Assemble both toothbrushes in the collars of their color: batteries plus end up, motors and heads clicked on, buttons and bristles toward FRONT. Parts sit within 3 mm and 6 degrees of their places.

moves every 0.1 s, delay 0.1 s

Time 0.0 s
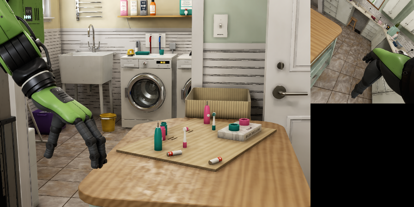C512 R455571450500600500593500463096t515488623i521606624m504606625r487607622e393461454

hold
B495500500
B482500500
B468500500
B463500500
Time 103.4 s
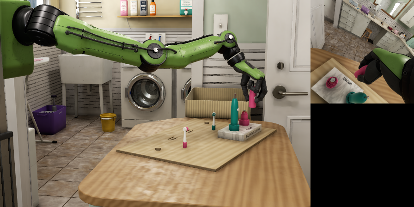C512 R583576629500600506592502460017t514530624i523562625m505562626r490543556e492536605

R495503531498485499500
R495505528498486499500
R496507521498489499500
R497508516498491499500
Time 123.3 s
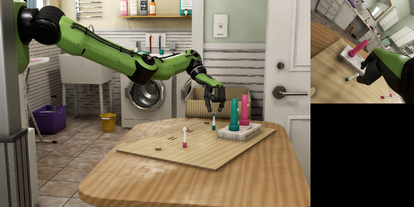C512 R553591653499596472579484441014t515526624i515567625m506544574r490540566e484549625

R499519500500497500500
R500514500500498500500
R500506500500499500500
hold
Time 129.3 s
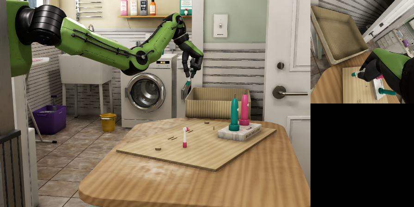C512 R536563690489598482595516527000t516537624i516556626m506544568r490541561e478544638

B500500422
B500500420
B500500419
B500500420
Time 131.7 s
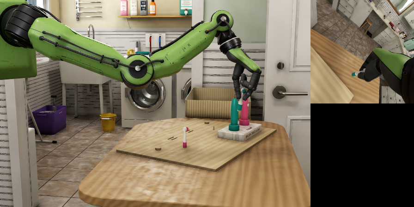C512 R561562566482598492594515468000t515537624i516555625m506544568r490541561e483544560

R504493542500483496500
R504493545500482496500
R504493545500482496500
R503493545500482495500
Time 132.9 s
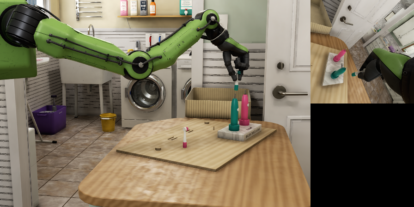C512 R567555619513598484590495542000t515537624i516555625m506544568r490541561e481542589

R500507515498493497500
R500507509498495498500
R500505504499497499500
hold
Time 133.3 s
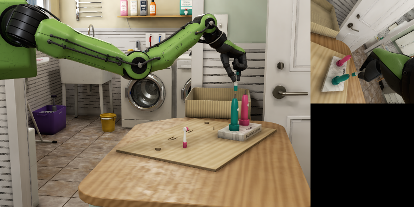C512 R567558627519597482585493553000t515537624i516555625m506544568r490541561e479543592

Rt501505499i500496499r500500499
hold
hold
R502500490500502500500
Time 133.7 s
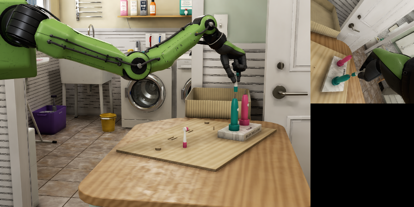C512 R567558627520596482584493554000t515537625i516556626m506544568r490541560e479543592

R504502478499505500500
R506507468499507501500
R506511465499509501500
R505513468500509500500
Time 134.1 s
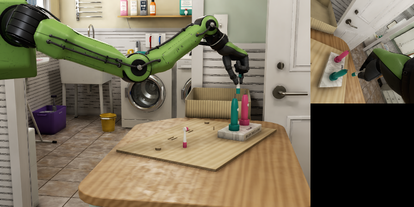C512 R568559619518596480587494549000t515537625i516556626m506544568r490541560e480544588

R503512475500507500500
R501507485
R500502494499501500500
hold
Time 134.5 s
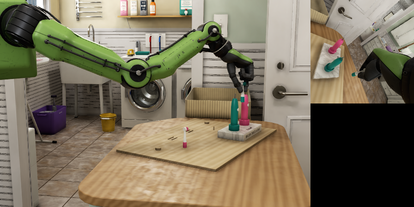C512 R570564608515596478592494540000t515537625i516556626m506544568r490541560e479548582

hold
hold
R500495500e500495500
R500487500e500487500
R499479501e500480501
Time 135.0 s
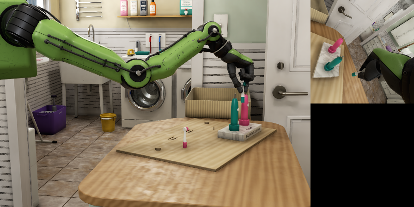C512 R570564608515596478592495540000t515537625i516556626m506544568r490541560e480548581

R499474501e501476501
R499472501e501475501
R500475500e501476500
R500480500e500479500
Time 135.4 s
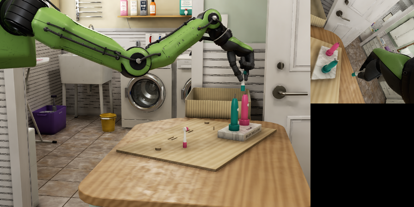C512 R569553608516596478592494540000t515537625i516556626m506544568r490541560e480538582

R500487500e499482499
R500495500
hold
hold
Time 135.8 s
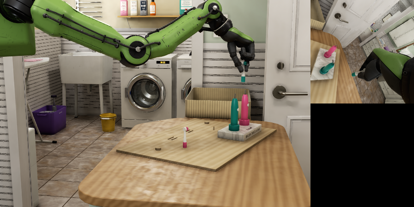C512 R569547608516596478592494540000t515537625i516556626m506544568r490541560e479531581

hold
hold
B500500502
B500500513
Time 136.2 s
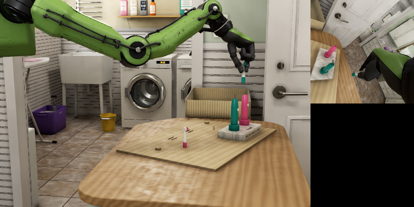C512 R570547608515596478592495540000t515537625i516556626m506544568r490541560e479531581

B500500530
R500499503 B500500546
B500500550
R499500502 B500500543
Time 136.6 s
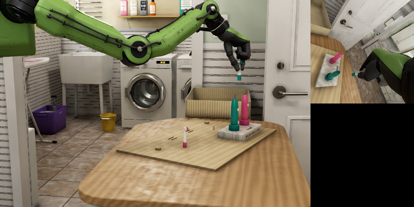C512 R568547623517596479588494547000t515537625i516556626m506544568r490541560e480531590

B500500525
R500499497
R501499496
hold
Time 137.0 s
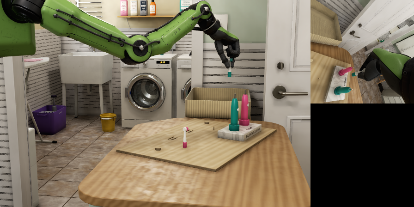C512 R564547641519596480584495554000t515537625i516556626m506544568r490541560e480531600

hold
hold
hold
hold
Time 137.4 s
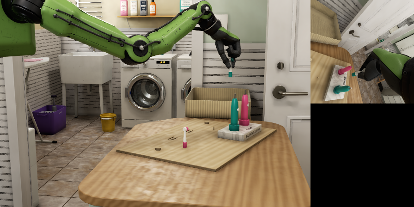C512 R564547640519596480584495554000t515537625i516556626m506544568r490541560e480531599

R503506489500503500500
R505513478500507500500
R506519473500508501500
R506520474500508501500
